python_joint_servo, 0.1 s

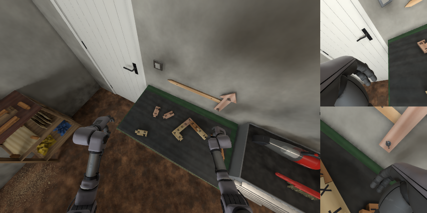R joints -5 16 76 -5 -40 37, 428 -441 947, 0 0 -100, 89 -47 0, 64, tips 15 7 124, 24 86 125, 5 86 125, -11 41 63, -27 38 58. L joints -8 17 123 13 -77 10, 429 329 1151, 0 0 -100, -100 0 0, 66, tips 15 -6 124, 24 -87 125, 5 -87 125, -11 -40 66, -27 -38 59. Torso joints 753. Base. Head 0 63. Camera 223 0 1846, 45 0 -89, 0 -100 0
right.servo_j([-0.083, 0.281, 1.328, -0.094, -0.691, 0.644])
right.gripper.move(0.064)
right.move_thumb(0.015, 0.007, 0.124)
right.move_index(0.024, 0.086, 0.125)
right.move_middle(0.005, 0.086, 0.125)
right.move_ring(-0.011, 0.041, 0.063)
right.move_little(-0.027, 0.038, 0.058)
left.servo_j([-0.141, 0.302, 2.139, 0.222, -1.337, 0.167])
left.gripper.move(0.066)
left.move_thumb(0.015, -0.006, 0.124)
left.move_index(0.024, -0.087, 0.125)
left.move_middle(0.005, -0.087, 0.125)
left.move_ring(-0.011, -0.040, 0.066)
left.move_little(-0.027, -0.038, 0.059)
torso.move(0.753)
base.move(0.000, 0.000, 0.000)
head.move(-0.001, 1.099)

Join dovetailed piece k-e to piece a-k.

right.servo_j([-0.081, 0.418, 1.287, 0.325, -0.594, 0.184])
right.gripper.move(0.065)
right.move_ring(-0.012, 0.041, 0.066)
right.move_little(-0.027, 0.038, 0.059)
left.servo_j([-0.140, 0.301, 2.139, 0.220, -1.337, 0.166])
left.move_index(0.024, -0.086, 0.125)
left.move_ring(-0.011, -0.040, 0.065)
head.move(0.000, 1.099)
